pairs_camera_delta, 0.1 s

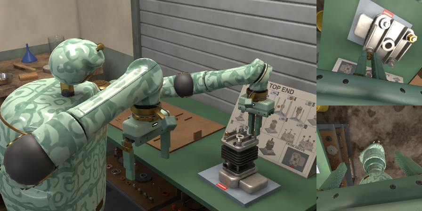R -23 135 962, 3 93 38, -65 30 -70, 110. L 329 88 1411, 2 93 37, -73 -24 64, 12. Base. Camera 833, -3 -93 -38

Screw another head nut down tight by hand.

R: position x=+0 y=-1 z=+1 | L: position x=+1 y=+0 z=+1 rotation rx=+0.9 ry=+28.0 rz=+10.7 grip=-12
